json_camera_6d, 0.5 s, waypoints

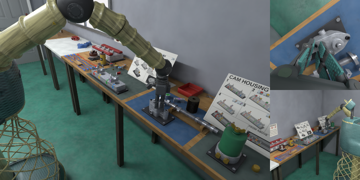R 140 86 968, -2 87 50, 18 -49 86, 14. Base. Camera 641, 2 -87 -49
{"arm": {"position": [0.140, 0.086, 0.968], "rotation": [-0.984, -0.106, 0.146, 0.179, -0.486, 0.855], "gripper": 0.014}, "base": [0.000, 0.000, 0.000]}

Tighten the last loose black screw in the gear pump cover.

{"arm": {"position": [0.135, 0.081, 0.976], "rotation": [-0.541, 0.413, -0.733, -0.841, -0.285, 0.460], "gripper": 0.014}, "base": [0.000, 0.000, 0.000]}
